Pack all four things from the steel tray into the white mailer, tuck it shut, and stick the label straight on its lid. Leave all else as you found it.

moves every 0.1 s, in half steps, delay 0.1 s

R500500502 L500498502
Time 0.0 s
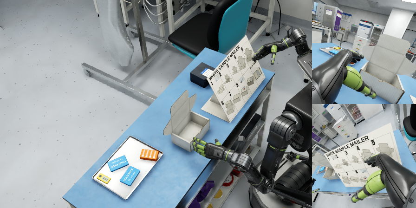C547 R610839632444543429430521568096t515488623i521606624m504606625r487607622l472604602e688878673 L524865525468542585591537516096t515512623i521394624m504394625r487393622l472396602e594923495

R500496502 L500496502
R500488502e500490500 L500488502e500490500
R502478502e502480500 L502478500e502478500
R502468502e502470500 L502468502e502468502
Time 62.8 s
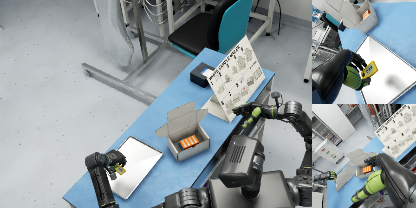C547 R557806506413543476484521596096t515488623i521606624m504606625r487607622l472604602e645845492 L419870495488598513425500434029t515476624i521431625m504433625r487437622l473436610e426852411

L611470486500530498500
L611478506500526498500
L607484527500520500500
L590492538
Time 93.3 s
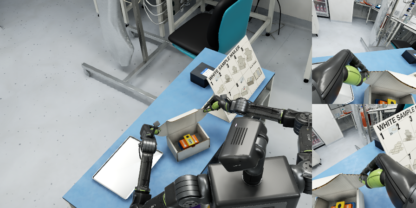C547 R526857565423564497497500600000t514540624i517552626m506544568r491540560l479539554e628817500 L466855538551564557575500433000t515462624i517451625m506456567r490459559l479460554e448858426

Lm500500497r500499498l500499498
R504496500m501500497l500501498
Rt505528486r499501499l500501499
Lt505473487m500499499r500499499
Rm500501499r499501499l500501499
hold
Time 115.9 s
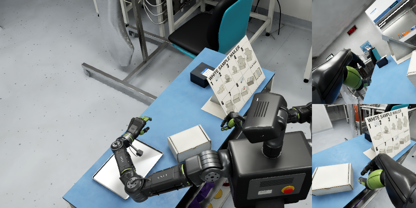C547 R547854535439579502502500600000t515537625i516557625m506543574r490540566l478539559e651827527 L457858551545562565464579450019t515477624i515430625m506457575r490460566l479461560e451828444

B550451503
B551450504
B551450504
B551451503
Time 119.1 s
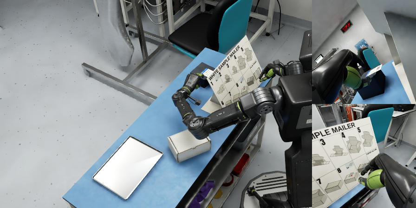C547 R606854612439579500499500600000t515537625i516557625m506543574r490540566l478539559e710828607 L529869633544561565465579449017t515476624i515430625m506457574r490460566l479461560e517838523

L536518525
L528512518500500500500
L517504509
hold
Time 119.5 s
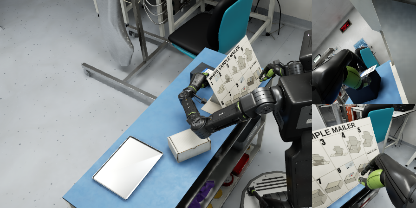C547 R606854612439579500499500600000t515537625i516557625m506543574r490540566l478539559e709828607 L536873639544561565465579449017t515476624i515430625m506457574r490460566l478461560e520843527

hold
hold
L509502511
L518506522500502500500
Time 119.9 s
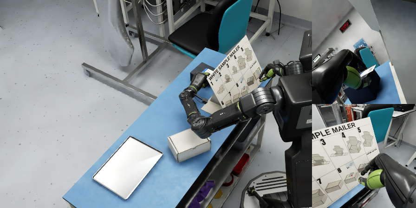C547 R606854612439579500499500600000t515537625i516557625m506543574r490540566l478539559e709828607 L538874639544561565465579449017t515476624i515430625m506457574r490460566l478461560e521843528

L523506528
L522504526
L522502524
L518502522
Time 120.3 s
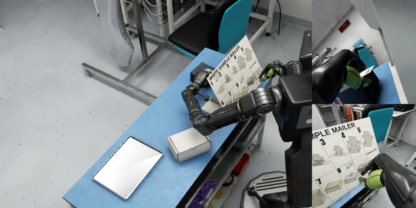C547 R606854612439579500499500600000t515537625i516557625m506543574r490540566l478539559e709828607 L542876646545561565465579450017t515476624i515430625m506457574r490460566l478461560e523846533

L513498513
L506496503
hold
hold
Lt500495500i500503500
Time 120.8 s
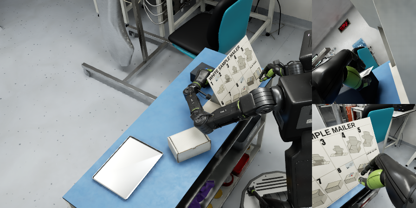C547 R606854612439579500499500600000t515537625i516557625m506543574r490540566l478539559e709828607 L544876648545561565465579450017t515476624i515430625m506457574r490460566l478461560e524847536

hold
Li500503500
Lt500496500i500503500
Li500503500
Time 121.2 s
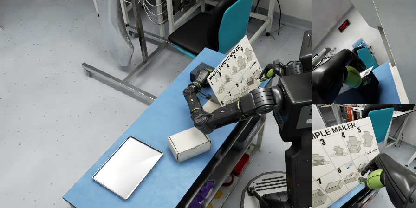C547 R606854612439579500499500600000t515537625i516557625m506543574r490540566l478539559e709828607 L544876648545561565465579450011t515471624i516433625m506457574r490460566l478461560e524847536

Lt500497500i500503500
Lt500497500i500503500
Lt500497500i500503500
Lt500497500i500503500
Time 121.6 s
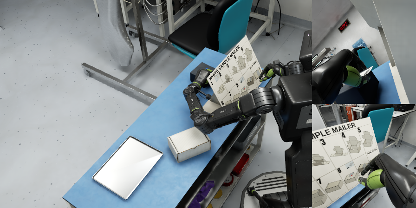C547 R606854612439579500499500600000t515537625i516557625m506543574r490540566l478539559e709828607 L544876648545561565465579450005t515467624i516437625m506457574r490460566l478461560e524847536

Lt500497500i500504500
Lt500496500i500504500
Li500504500
Lt499496500i500504500
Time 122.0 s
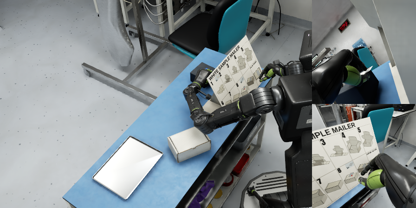C547 R606854612439579500499500600000t515537625i516557625m506543574r490540566l478539559e709828607 L544876648545561565465579450000t516463624i516441625m506457574r490460566l478461560e524847536

Lt499496500i500504500
Lt500496500i501504500
Lt500496500i500505500
Lt500497499i500503499
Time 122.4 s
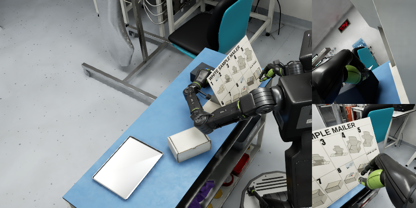C547 R606854612439579500499500600000t515537625i516557625m506543574r490540566l478539559e709828607 L544876648545561565465579450000t515460625i516445626m506457574r490460566l478461560e524847536

Lt501492497i501507497m500500498r500500498l501499498
Lt501487494i502512494m500500497r500500497
Lt502484494m500500497r500500497l501500497
Lt502482494i503513494m500500497r500500497l501500497
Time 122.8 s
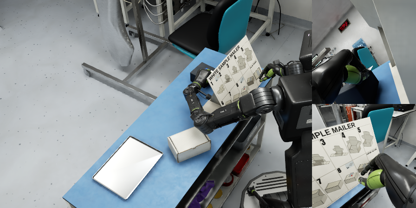C547 R606854612439579500499500600000t515537625i516557625m506543574r490540566l478539559e709828607 L544876649545561565465579449000t515459624i516448626m506456572r490460564l479460558e524847536

L502494498t502485495i503515494m500500497r500500497
L502490498m500500497r500500497l500500498
L504490498t501487495m500500497r500500497l500500498
L504490498m500500497l500500498
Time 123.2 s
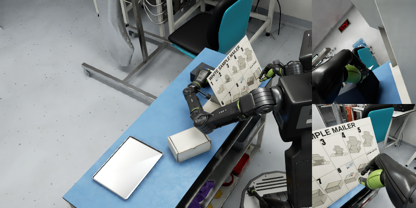C547 R606854612439579500499500600000t515537625i516557625m506543574r490540566l478539559e709828607 L543876649545561565465579449000t516456624i519447626m506456568r490460560l479460555e524846536

L504492496m500500497r500499497l500499498
L502492498
Lm500499498l500499498
hold
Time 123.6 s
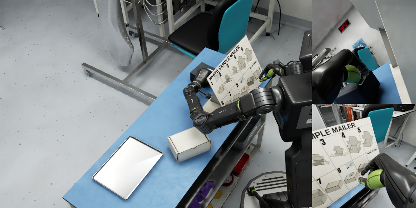C547 R606854612439579500499500600000t515537625i516557625m506543574r490540566l478539559e709828607 L544874648545561565465579450000t516456624i519447626m506456565r490459557l479459552e524846536

Lm500499498r499499499l500499499
hold
L502496498
L500492496t502487495r500498499
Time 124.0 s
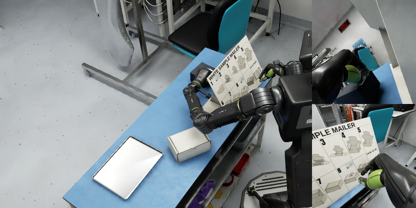C547 R606854612439579500499500600000t515537625i516557625m506543574r490540566l478539559e709828607 L544874648545561565465579450000t516456624i519447626m506455563r490458556l478458551e524846536

L495486492
L493480491
L489476491
L483472489
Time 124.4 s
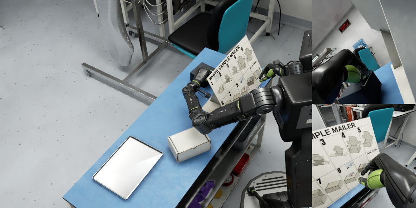C547 R606854612439579500499500600000t515537625i516557625m506543574r490540566l478539559e709828607 L542872647545561565465579449000t516456624i519447626m506455562r490457556l478458551e522844535

L479468486
L472464482
L468464481
L461464473
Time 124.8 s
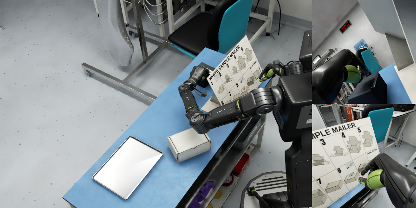C547 R606854612439579500499500600000t515537625i516557625m506543574r490540566l478539559e709828607 L536865644545561565465579449000t516456624i519447626m506455562r490457556l478458551e519840532

L457464466
L463468465
L474476474t503487495
L487486485
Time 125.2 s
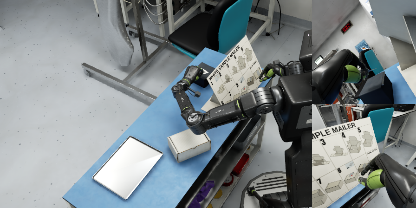C547 R606854612439579500499500600000t515537625i516557625m506543574r490540566l478539559e709828607 L528859639545562565465579449000t516456624i519447626m506455562r490457556l478458551e515834527

hold
hold
hold
hold
B496504501
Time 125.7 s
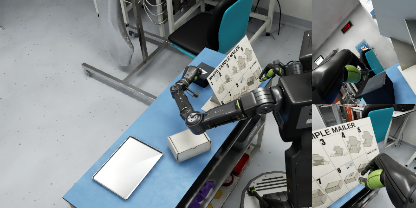C547 R606854612439579500499500600000t515537625i516557625m506543574r490540566l478539559e710828607 L526858637545562565465579449000t516456624i519447626m506455562r490457556l478458551e514833526

B489510503
B481516506
B474522509
B467529511
